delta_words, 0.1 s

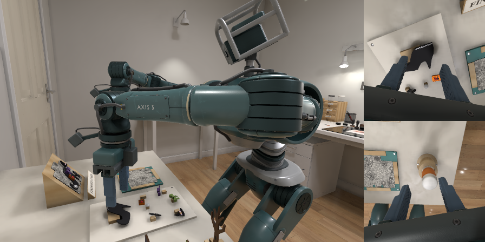R -221 173 687, -1 100 1, -66 -1 75, 48. L -146 261 406, 0 100 0, 14 0 99, 55. Base. Camera 315, 0 20 98, 100 -2 0

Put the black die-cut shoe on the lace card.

R right 0 tipaway 0 L left 2 down 17 near 6 cw 1
